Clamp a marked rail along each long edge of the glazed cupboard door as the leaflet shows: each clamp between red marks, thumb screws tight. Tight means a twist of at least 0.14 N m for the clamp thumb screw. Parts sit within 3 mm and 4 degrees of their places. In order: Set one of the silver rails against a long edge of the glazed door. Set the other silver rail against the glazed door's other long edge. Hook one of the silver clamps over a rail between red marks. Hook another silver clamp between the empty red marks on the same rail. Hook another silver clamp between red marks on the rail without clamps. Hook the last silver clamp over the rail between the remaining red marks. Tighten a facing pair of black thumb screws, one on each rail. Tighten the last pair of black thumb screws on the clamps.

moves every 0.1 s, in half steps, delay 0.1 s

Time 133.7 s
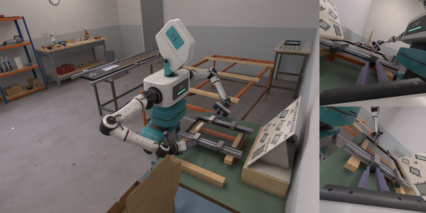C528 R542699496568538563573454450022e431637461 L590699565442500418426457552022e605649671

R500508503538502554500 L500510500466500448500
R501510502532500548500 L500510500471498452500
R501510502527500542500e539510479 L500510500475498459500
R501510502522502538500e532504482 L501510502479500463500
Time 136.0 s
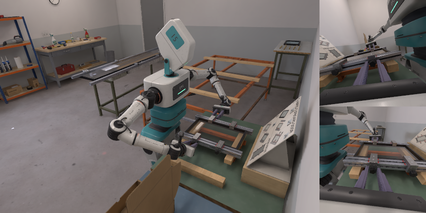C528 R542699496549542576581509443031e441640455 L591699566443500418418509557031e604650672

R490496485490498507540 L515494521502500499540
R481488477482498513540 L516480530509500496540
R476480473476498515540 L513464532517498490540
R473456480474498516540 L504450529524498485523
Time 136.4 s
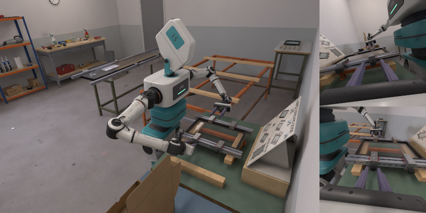C528 R539697492545553572581508442031e439639456 L593696570443506418418508557067e602647675

R474436491474496516540 L497442524530498484500
R477430495473498514528 L497440520532498482500
R478434496475498513500 L496444518529498482500
R483450497483498510500 L496456515524498485500
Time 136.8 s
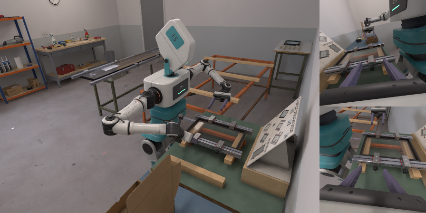C528 R533682490536573558581505442080e434635459 L593682576448534422418507557080e589634687

R489468498490498507500 L498470511517498493500
R496486501 L501484504508500497500
L501496502
R501500502500500500500
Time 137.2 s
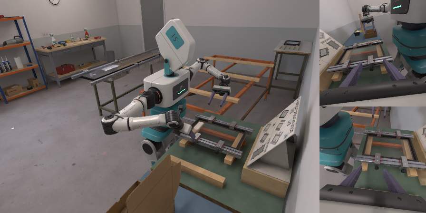C528 R532678490534577555582505443080e434635459 L593678578450542424418506557080e586632689

R500500500
hold
hold
hold
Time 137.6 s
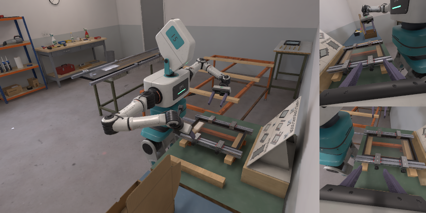C528 R532678490534577555582505442080e434635459 L593678578450542424418506557080e586632689

hold
hold
hold
hold
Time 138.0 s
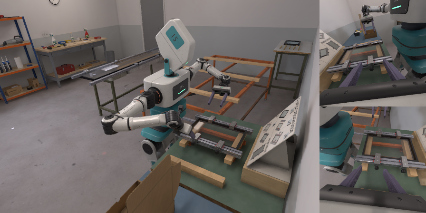C528 R532678490534577555582505442080e434635459 L593678578450542424418506557080e586632689

hold
hold
hold
hold
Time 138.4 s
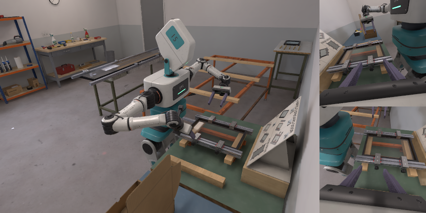C528 R532678490534577555582505442080e434635459 L593678578450542424418506557080e586632689

done
